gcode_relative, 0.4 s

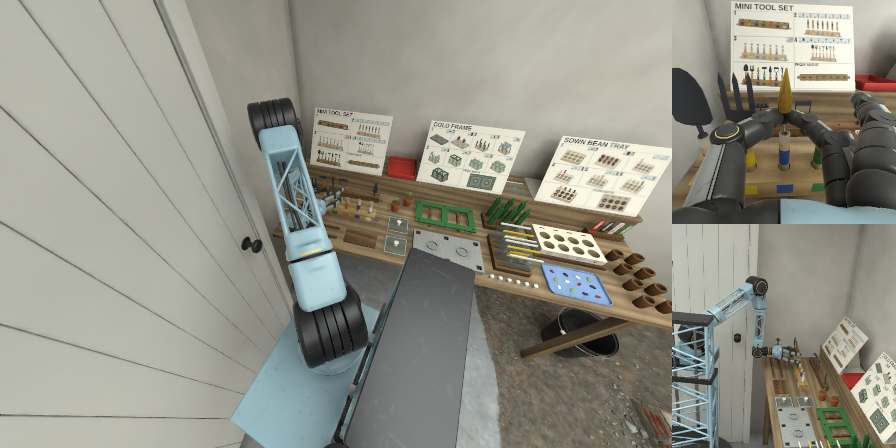R 422 -606 148, 15 -99 1, -99 -15 -3, 1, tips 0 -13 175, 30 95 176, 0 11 177, -30 94 176. Base. Head -63 49. Camera -25 134 873, 30 -59 -75, -89 -45 0

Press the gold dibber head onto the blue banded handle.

G91 G1 X-0.7 Y-0.3 Z2.7 A0.0 B0.0 C0.0 S0.0
